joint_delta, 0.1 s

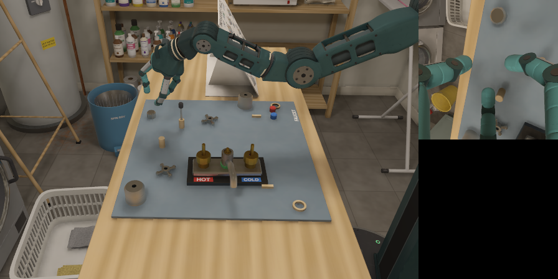R joints -12 55 59 -16 -55 -162, 771 108 130, 36 0 -93, -93 6 -36, 45, tips 0 -30 152, 27 15 152, -27 15 152. Torso joints 674. Base. Camera 390 1001 680, 19 -78 -60, -97 -25 1

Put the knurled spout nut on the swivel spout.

R540546374529622462501t500501500i500500500m500500500 B500500500
